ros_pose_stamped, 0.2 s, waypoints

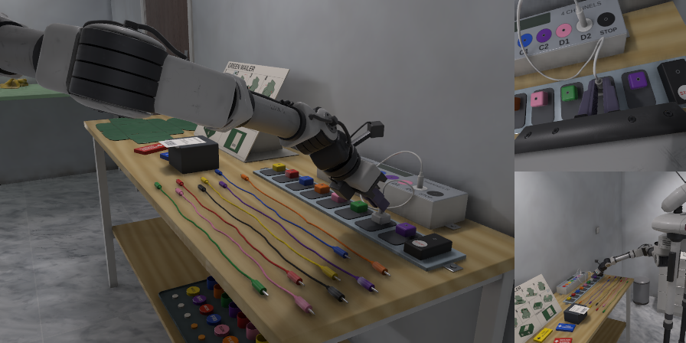R 937 -24 54, 69 19 -70, 28 -96 2, 11. Base. Camera 537 -773 368, 20 93 -30, 98 -21 0
pose: {position: {x: 0.9368, y: -0.0244, z: 0.0537}, orientation: {x: -0.911, y: -0.136, z: -0.386, w: 0.047}}
gripper: {position: 0.0105}
base: {forward: 0.0000, left: 0.0000, turn_left: 0.000}

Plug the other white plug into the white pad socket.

pose: {position: {x: 0.9361, y: -0.0242, z: 0.0360}, orientation: {x: -0.918, y: -0.136, z: -0.369, w: 0.049}}
gripper: {position: 0.0005}
base: {forward: 0.0001, left: 0.0000, turn_left: 0.000}
